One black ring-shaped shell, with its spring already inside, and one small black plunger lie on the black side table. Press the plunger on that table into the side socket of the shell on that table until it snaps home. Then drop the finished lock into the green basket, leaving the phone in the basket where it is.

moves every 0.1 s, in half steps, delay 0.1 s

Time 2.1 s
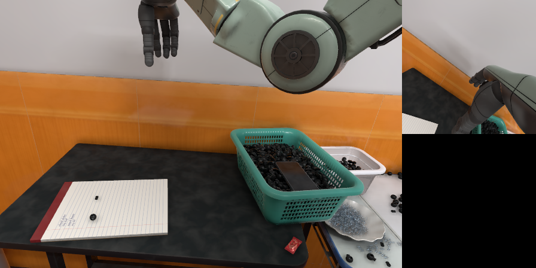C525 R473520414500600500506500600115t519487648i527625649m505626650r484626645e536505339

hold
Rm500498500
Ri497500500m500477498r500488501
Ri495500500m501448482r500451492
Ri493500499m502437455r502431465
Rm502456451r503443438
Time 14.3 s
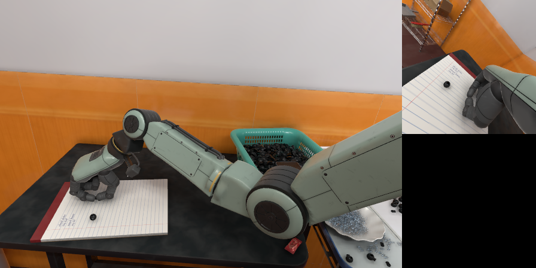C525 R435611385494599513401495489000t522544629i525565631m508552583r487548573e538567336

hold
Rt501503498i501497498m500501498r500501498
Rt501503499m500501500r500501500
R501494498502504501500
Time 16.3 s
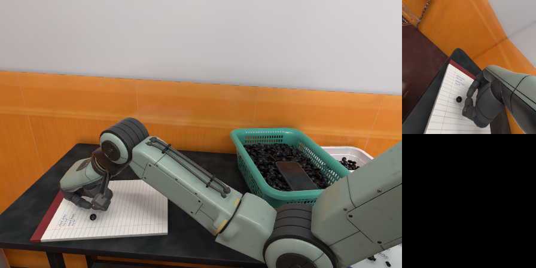C525 R439606372504596526403498524000t522544629i525565631m508552581r487550573e542575321

hold
hold
hold
R504498488501496508500
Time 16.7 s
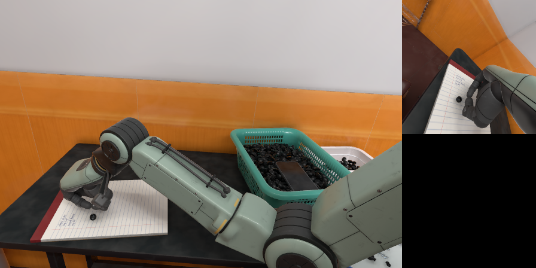C525 R439606372504596526403498524000t522544629i525565631m508552581r487550573e542575321

R508498476501490518500
R510500470501488521500i500497498m500500501
R510500470500490523500
R509506472500488523500t501504498m500501500r500500499
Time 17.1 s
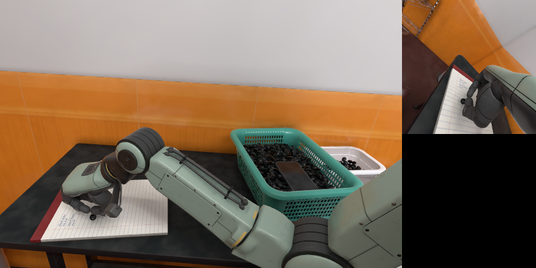C525 R440605366487595527403483516000t522544629i525565631m508552582r487550573e552580316

R508510473501488521500i501496497m500501498
R506514479503490520500r500501498
R504516488501492516500m500500498
R502510494498496509500
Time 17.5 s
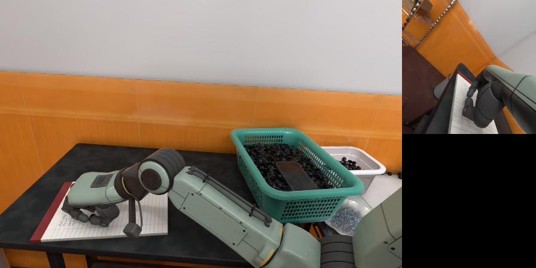C525 R440608362472592527405469508000t522544629i525565631m508553580r487551571e561584313

Rr500500499
R500500500
hold
Rm500500499
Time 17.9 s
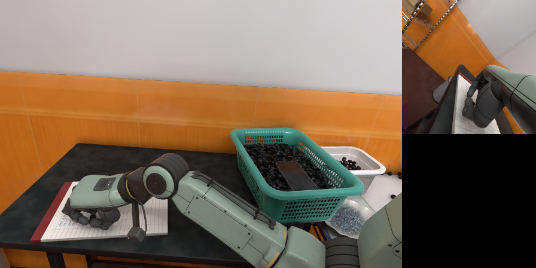C525 R440608361470592526406467508000t522544629i525565631m508553579r487551570e562585313

hold
hold
hold
hold
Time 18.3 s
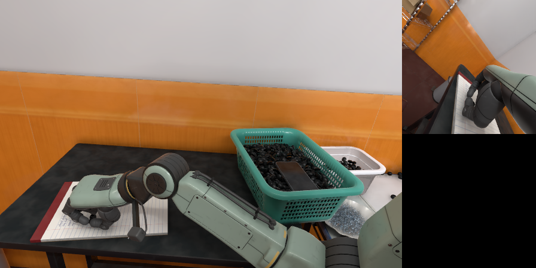C525 R440608361470592526406467508000t522544629i525565631m508553578r487551570e562585313

hold
R499504502500506487500
R495506504500514474500
R492504504499516469500
